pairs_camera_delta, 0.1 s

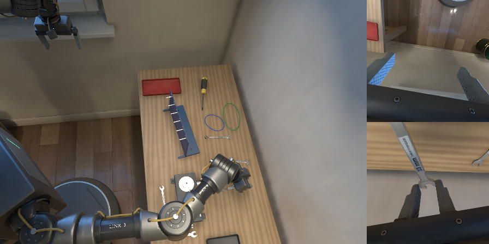R 273 257 1095, 57 40 72, -26 -74 62, 27. L -462 -296 994, -7 46 89, -100 3 -9, 110. Base. Camera 1182, 7 -46 -89

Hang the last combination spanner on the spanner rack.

R: position x=-31 y=-22 z=-14 rotation rx=-9.8 ry=-4.6 rz=-11.9 grip=-27 | L: position x=+1 y=+0 z=-1 rotation rx=+0.1 ry=+0.1 rz=+0.0 | base forward=+0 left=+0 turn_left=+0.0
